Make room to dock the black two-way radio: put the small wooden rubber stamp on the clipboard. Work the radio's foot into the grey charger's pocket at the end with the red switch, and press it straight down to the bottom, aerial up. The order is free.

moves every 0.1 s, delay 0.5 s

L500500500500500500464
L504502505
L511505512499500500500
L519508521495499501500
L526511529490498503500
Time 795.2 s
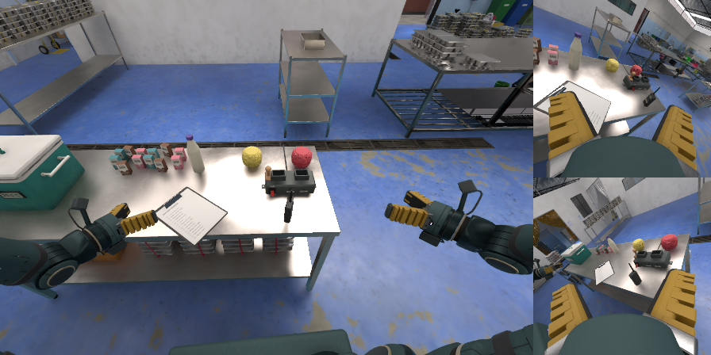C545 R579604331434521572574532559087e587521259 L417619335548524584587471460087e401530261

L531513534486498504500
L533514536484498505500
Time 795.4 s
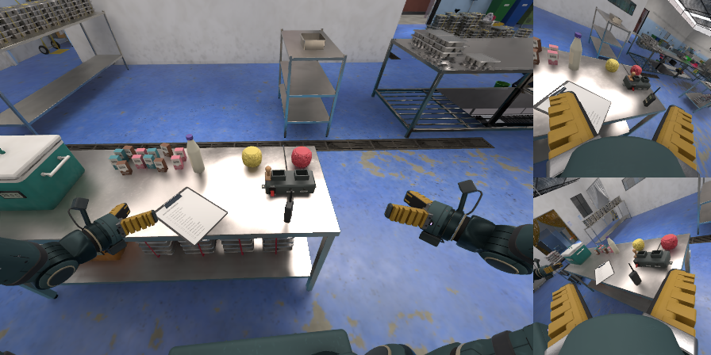C545 R579604331434521572574532559087e587521259 L417619335548524585587471460087e401530261

L533514536484498505500
L533514536484498505500
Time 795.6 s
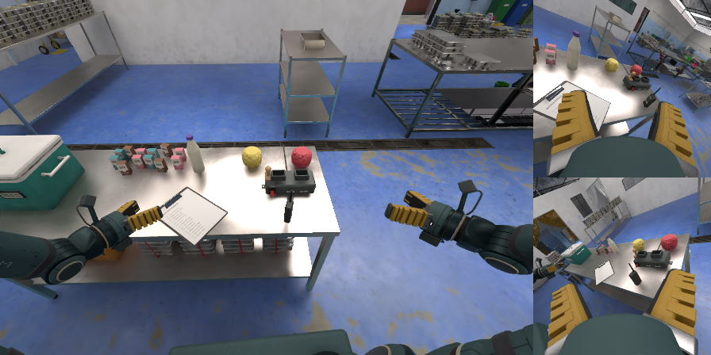C545 R579604331434521572574532559087e587521259 L420620339548526584587470460065e401530263

L534514536485498506500
L533514536487498506500
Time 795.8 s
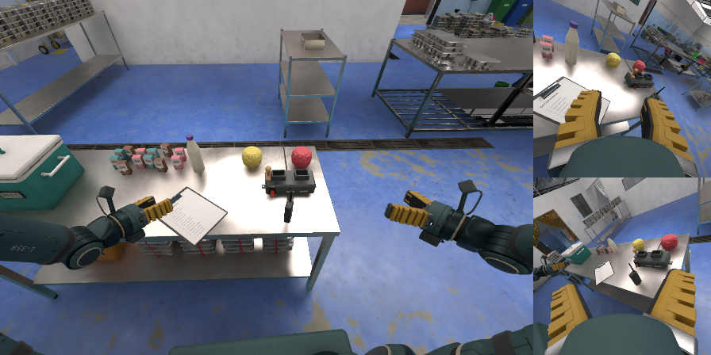C545 R579604331434521572574532559087e587521259 L426623346546534582588469464052e403531266

L533514536490499506500
L533514536492500506500
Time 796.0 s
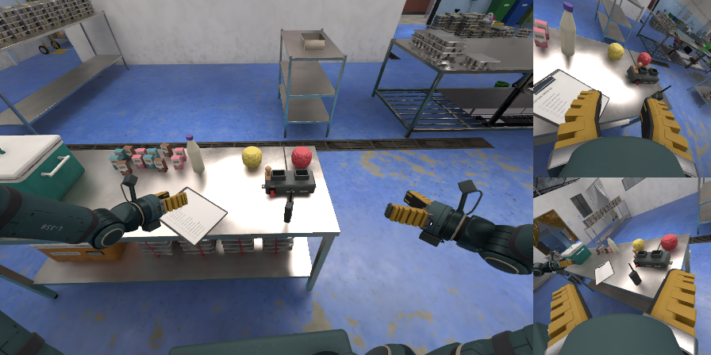C545 R579604331434521572574532558087e587521259 L433626354543545578589468469052e406531272

L534514537495500506500
L533514537497500506500
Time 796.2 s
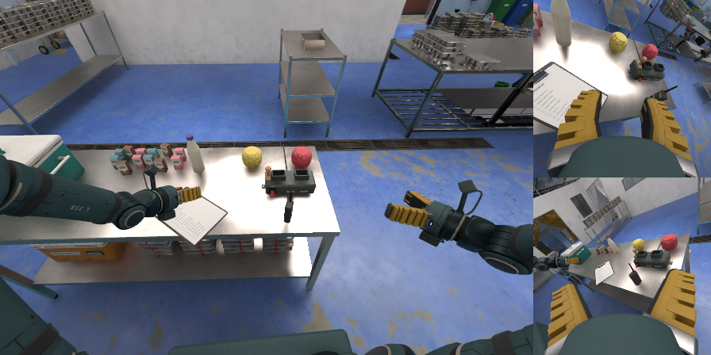C545 R579604331434521572575532558087e587521259 L441629362541556572591468474052e409532278

L534514536500500507500
L533514536502501507500
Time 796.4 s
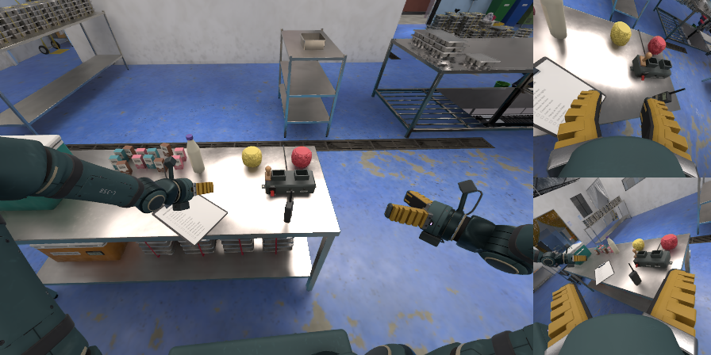C545 R579604331434521572575532558087e587521259 L448632370537564567593470477052e413534285

L534514535504501507500
L533515534506500507500
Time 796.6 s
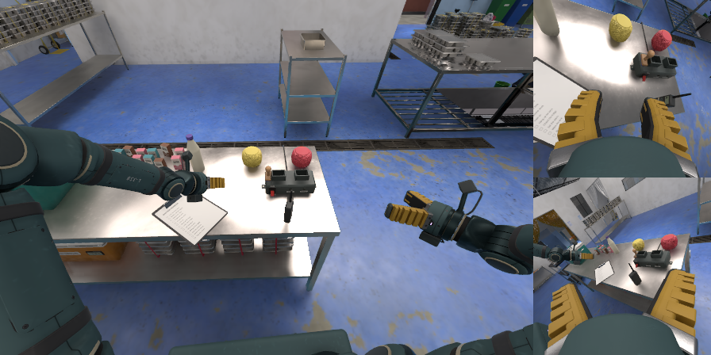C545 R579604331434521572575532558087e587521259 L455636378535569564594473479052e418537292

L536516534508500508500
L536517533509500508500e574527513
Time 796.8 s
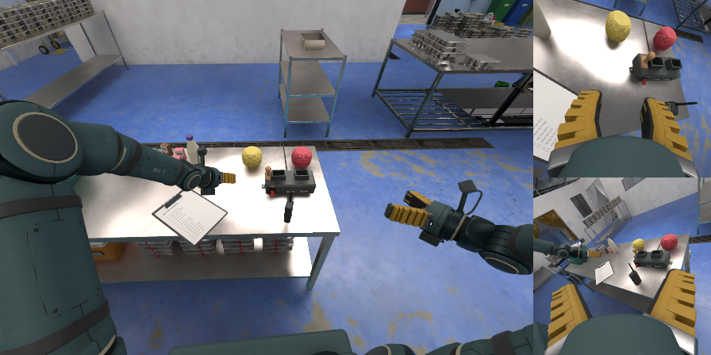C545 R579604331434521572575532558087e587521259 L463639386532572562595477479052e426540300

L537517530509500507500e571532509
L537517527508500505500e562536505
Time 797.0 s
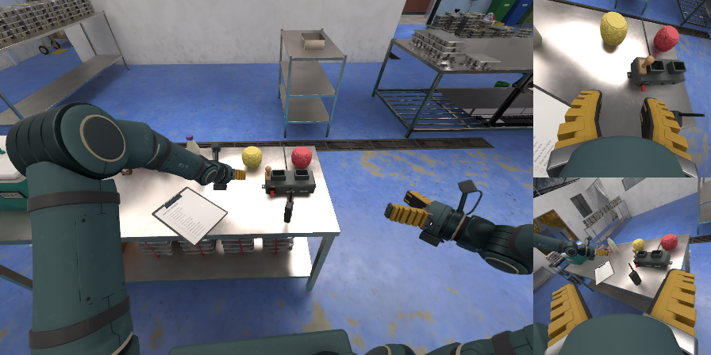C545 R579604331434521572575532558087e587521259 L470642393528572563596482478052e437544306

L532515522505500503500e545533503
L523512515e527525502
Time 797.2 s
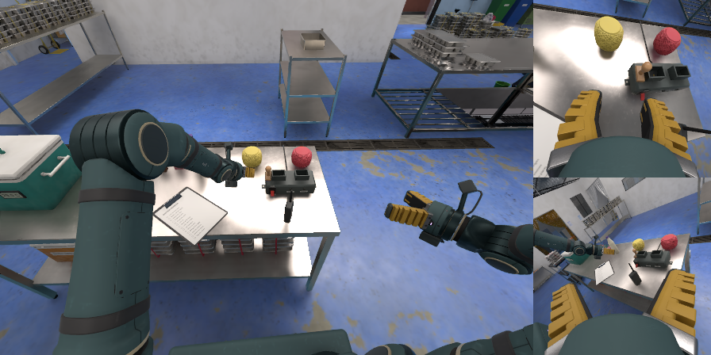C545 R579604331434521572575532558087e587521259 L478646401525571566597488477052e449548311

L512507508e514515501
L504503502501500500500e507506500
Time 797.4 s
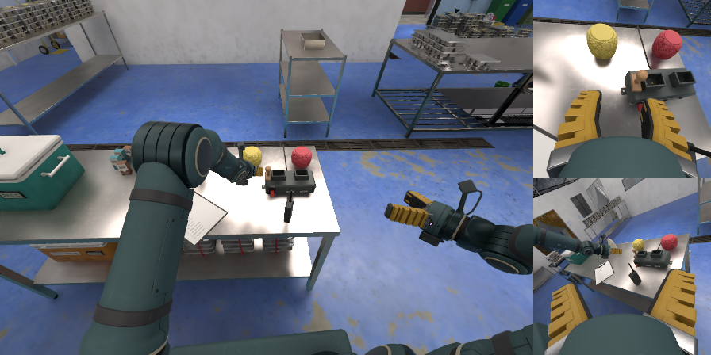C545 R578604331434521572575532558087e587521259 L486650408521568570597495476052e464554315

L501500500e502501500
hold
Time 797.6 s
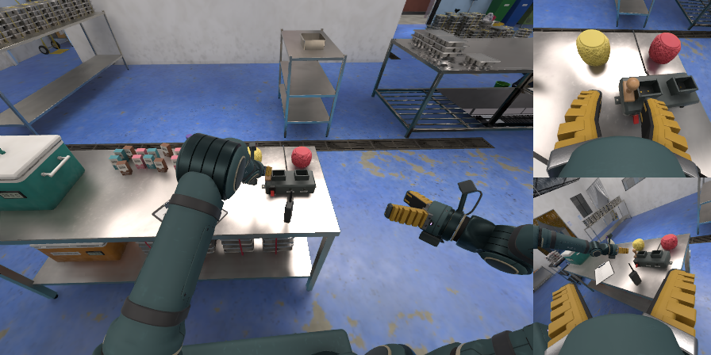C545 R579604331434521572575532558087e587521259 L494654413519565573597499476052e477561316

hold
hold
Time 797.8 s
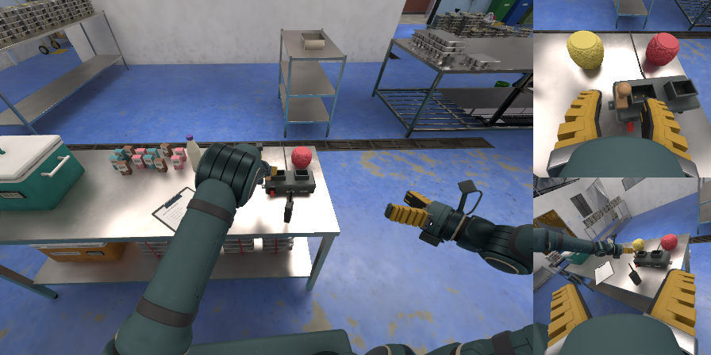C545 R579604331434521572574532558087e587521259 L499656416518565574597500476052e483567317

hold
L501506508
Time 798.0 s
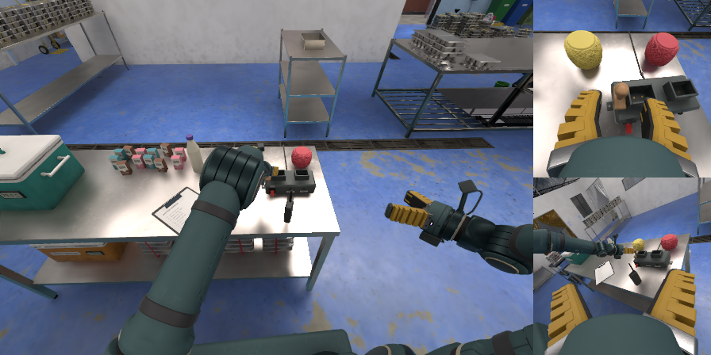C545 R579604331434521572574532559087e587521259 L499656416519565574597500476052e485569317

L503513515
L504518519
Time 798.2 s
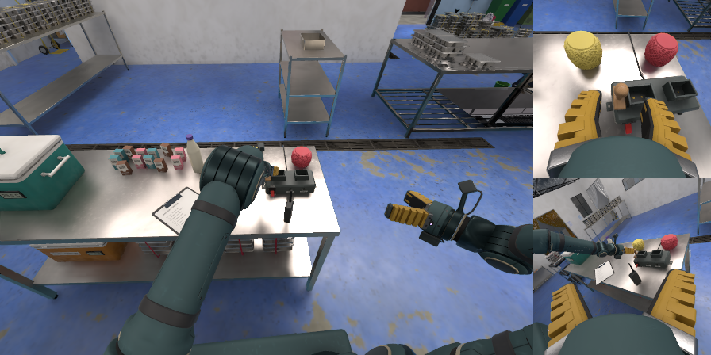C545 R579604331434521572574532559087e587521259 L499656416519564574597500476052e485569317

L504517519500500500460
L503513514500500500460
L502507509501500500460
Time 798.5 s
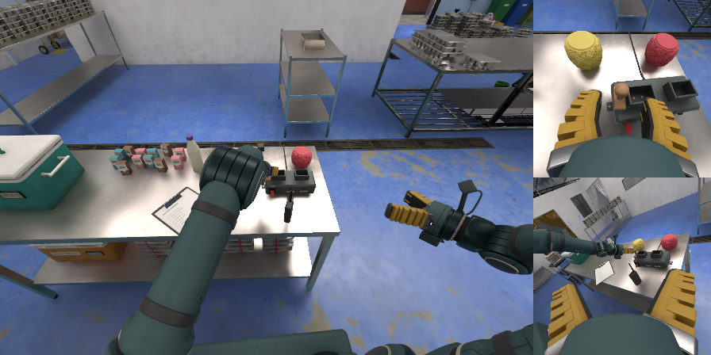C545 R579604331434521572574532559087e587521259 L499656416519564574597500476052e485569317

L501503504
L500501501500500500460
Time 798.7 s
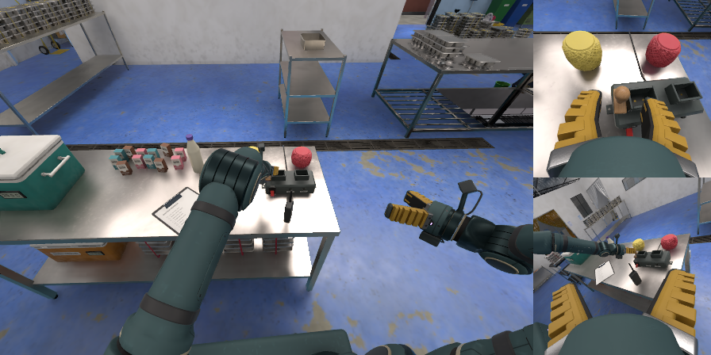C545 R579604331434521572574532559087e587521259 L500659419518565574597500476052e483573319

L500500500500500500468
L500500500
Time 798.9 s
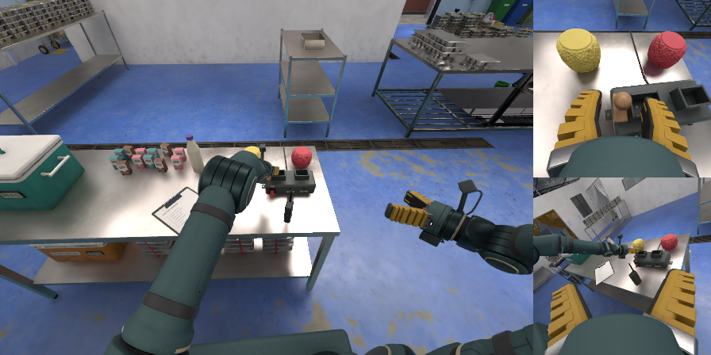C545 R579604331434521572574532559087e587521259 L501663423518565574597500476052e481579321

hold
hold
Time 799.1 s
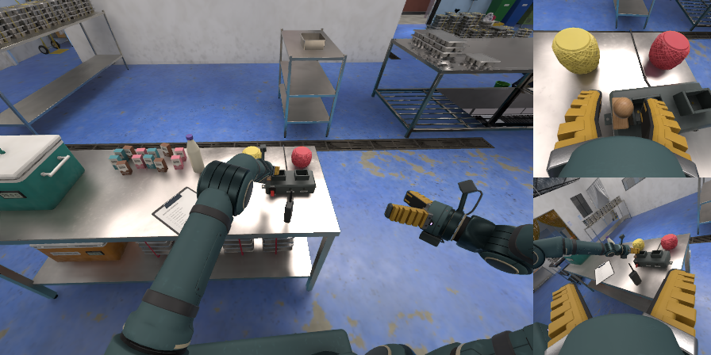C545 R579604331434521572574532558087e587521259 L501664425518564574597500476051e480582323

L500490500
L499477500
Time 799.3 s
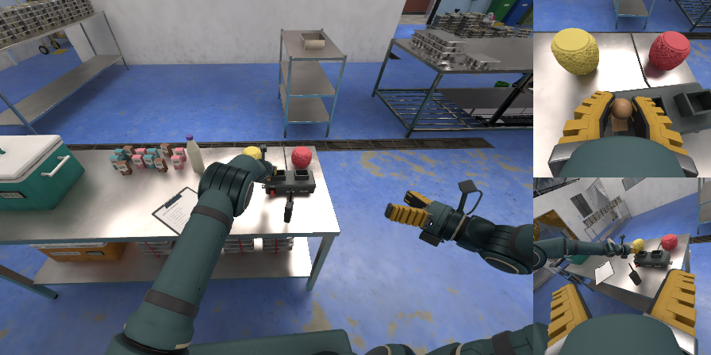C545 R579604331434521572574532559087e587521259 L501665426518564574597500476021e479583323

L497463499
L491458495
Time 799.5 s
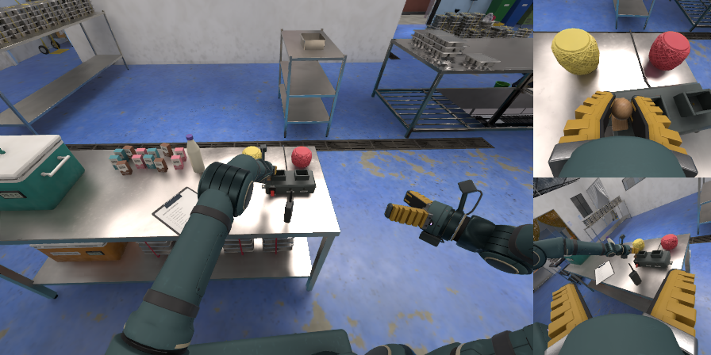C545 R579604331434521572574532559087e587521259 L502664426518564574597500476021e480583323

L477467488
L463483480
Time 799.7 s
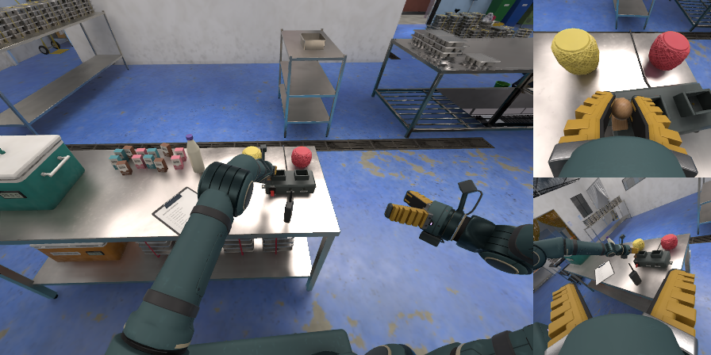C545 R579604331434521572574532559087e587521259 L501664426518564574597500476021e480583323

L455496476
L454502476499500500500
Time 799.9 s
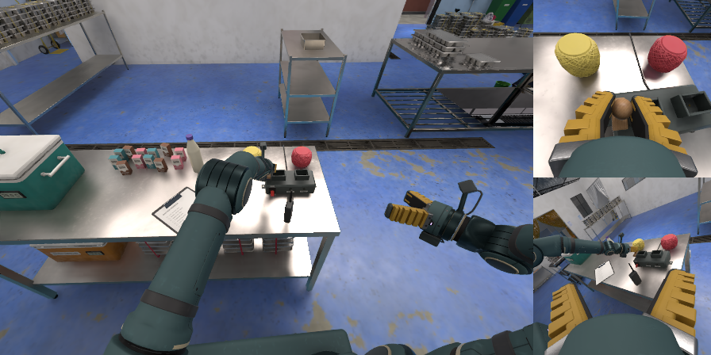C545 R579604331434521572574532559087e587521258 L501660426518564575597500476020e479579322

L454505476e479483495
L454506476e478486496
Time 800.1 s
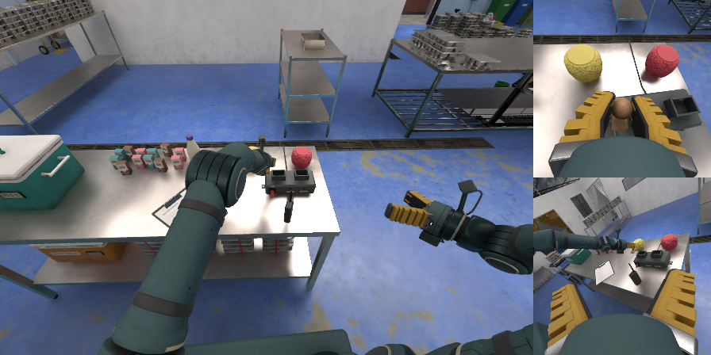C545 R579604331434521572574532559087e587521259 L500651425518564575597500476020e476571321

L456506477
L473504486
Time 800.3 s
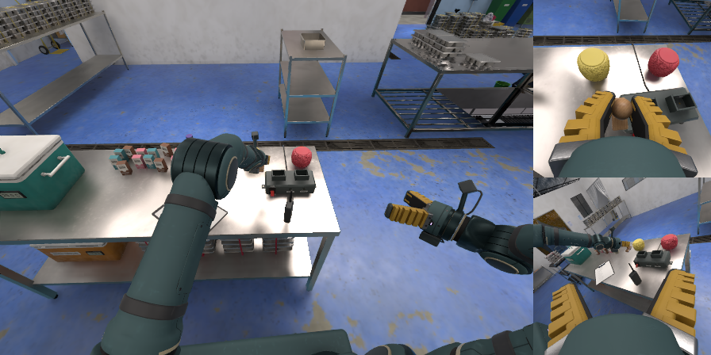C545 R579604331434521572574532559087e587521259 L492647421518564575597500476020e473563318

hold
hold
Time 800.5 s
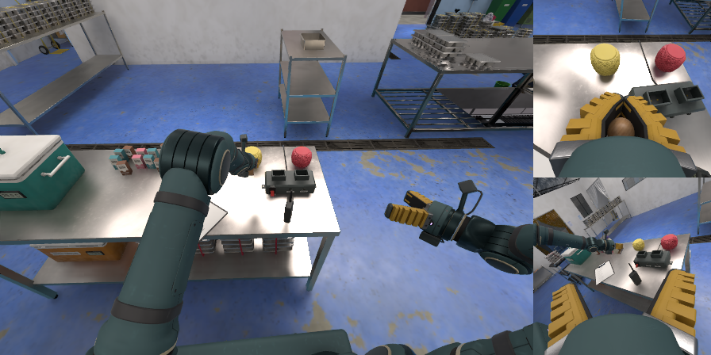C545 R579604331434521572574532559087e587521259 L482647415519564574597500476000e470558316

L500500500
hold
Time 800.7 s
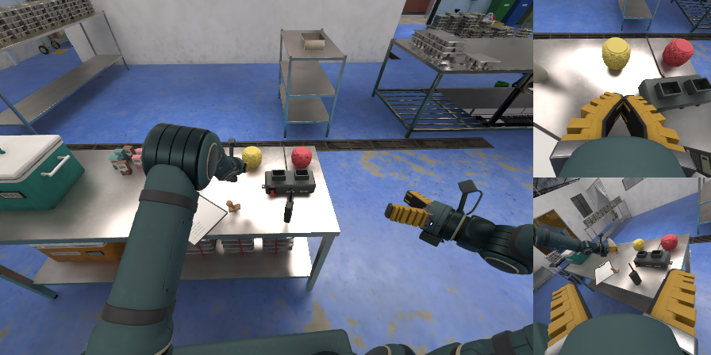C545 R579604331434521572574532559087e587521259 L472648410518564574597500476000e466555315

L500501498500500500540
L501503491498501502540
